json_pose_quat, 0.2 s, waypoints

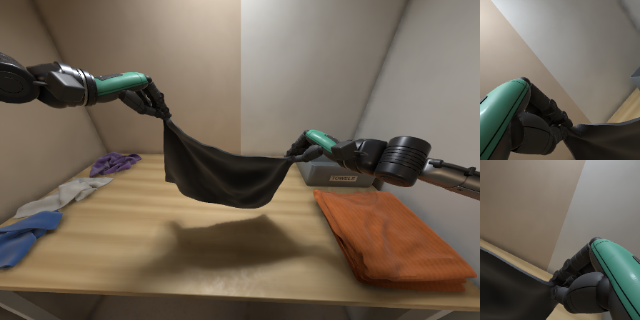R 532 -142 293, 42 46 -78, 84 12 53, 0, tips 16 41 125, 21 53 127, 3 47 125, -13 47 122, -28 49 110. L 545 189 410, 51 -32 -80, -68 43 -60, 0, tips 13 -44 123, 22 -52 126, 4 -49 126, -12 -47 122, -28 -49 109. Base. Head 0 24. Camera 149 0 519, 85 0 -52, 0 -100 0
{"right": {"position": [0.532, -0.142, 0.293], "rotation": [0.028, 0.576, 0.746, 0.332], "gripper": 0.000, "thumb": [0.016, 0.041, 0.125], "index": [0.021, 0.053, 0.127], "middle": [0.003, 0.047, 0.125], "ring": [-0.013, 0.047, 0.122], "little": [-0.028, 0.049, 0.110]}, "left": {"position": [0.545, 0.189, 0.410], "rotation": [0.152, -0.458, 0.831, -0.277], "gripper": 0.000, "thumb": [0.013, -0.044, 0.123], "index": [0.022, -0.052, 0.126], "middle": [0.004, -0.049, 0.126], "ring": [-0.012, -0.047, 0.122], "little": [-0.028, -0.049, 0.109]}, "base": [0.000, 0.000, 0.000], "head": [0.000, 0.421]}

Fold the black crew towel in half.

{"right": {"position": [0.537, -0.152, 0.306], "rotation": [0.077, 0.566, 0.762, 0.305], "thumb": [0.021, 0.086, 0.097], "index": [0.019, 0.025, 0.113], "middle": [0.006, 0.034, 0.118]}, "left": {"position": [0.544, 0.192, 0.387], "rotation": [0.161, -0.490, 0.815, -0.265], "thumb": [0.022, -0.083, 0.098], "index": [0.017, -0.024, 0.111], "middle": [0.006, -0.036, 0.118], "little": [-0.028, -0.050, 0.109]}, "head": [0.000, 0.423]}
